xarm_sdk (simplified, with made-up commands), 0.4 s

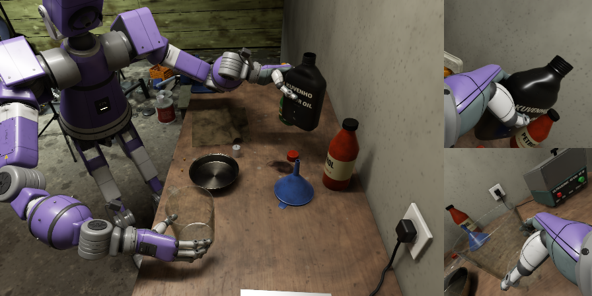R 639 -39 60, -14 88 -45, 99 16 0, 96, tips 15 -14 122, 21 109 122, 4 105 125, -13 103 122. L 595 419 254, 93 3 -38, 1 -100 -4, 51, tips 15 -12 124, 20 -78 125, 3 -78 125, -13 -78 121. Camera 1058 -225 706, -61 45 -65, 63 77 -6
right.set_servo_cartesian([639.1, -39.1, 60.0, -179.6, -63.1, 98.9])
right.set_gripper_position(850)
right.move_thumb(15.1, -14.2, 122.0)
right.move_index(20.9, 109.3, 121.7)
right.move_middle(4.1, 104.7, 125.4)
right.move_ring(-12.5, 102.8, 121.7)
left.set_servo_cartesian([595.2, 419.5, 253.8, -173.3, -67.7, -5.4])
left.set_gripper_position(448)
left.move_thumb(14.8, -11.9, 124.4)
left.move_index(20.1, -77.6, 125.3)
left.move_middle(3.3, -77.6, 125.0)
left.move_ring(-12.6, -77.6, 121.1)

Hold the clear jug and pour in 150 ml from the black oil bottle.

right.set_servo_cartesian([639.0, -39.1, 60.1, -179.8, -63.1, 99.0])
right.set_gripper_position(809)
right.move_thumb(14.2, -10.1, 123.0)
right.move_index(21.0, 107.5, 122.2)
right.move_middle(4.2, 99.8, 126.0)
right.move_ring(-12.6, 103.4, 121.7)
left.set_servo_cartesian([603.7, 371.8, 256.0, -162.8, -60.0, -28.9])
left.set_gripper_position(320)
left.move_thumb(15.9, -43.9, 117.4)
left.move_index(20.0, -58.3, 121.6)
left.move_middle(3.9, -66.6, 122.5)
left.move_ring(-12.3, -75.1, 120.6)
